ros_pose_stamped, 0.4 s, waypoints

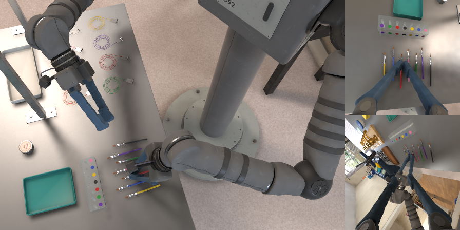R 531 -98 198, 14 81 -57, -65 -36 -67, 30. L 554 22 27, 35 -36 -86, -62 -78 7, 0. Camera 683 232 1039, -31 -23 -92, -67 74 4
right_pose: {position: {x: 0.5309, y: -0.0977, z: 0.1984}, orientation: {x: -0.819, y: 0.341, z: 0.100, w: 0.450}}
right_gripper: {position: 0.0304}
left_pose: {position: {x: 0.5545, y: 0.0217, z: 0.0275}, orientation: {x: 0.914, y: -0.312, z: 0.233, w: 0.116}}
left_gripper: {position: 0.0000}

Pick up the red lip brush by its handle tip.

right_pose: {position: {x: 0.5499, y: -0.0789, z: 0.1947}, orientation: {x: -0.859, y: 0.289, z: 0.072, w: 0.416}}
left_pose: {position: {x: 0.5297, y: 0.0378, z: 0.0166}, orientation: {x: 0.914, y: -0.312, z: 0.234, w: 0.117}}
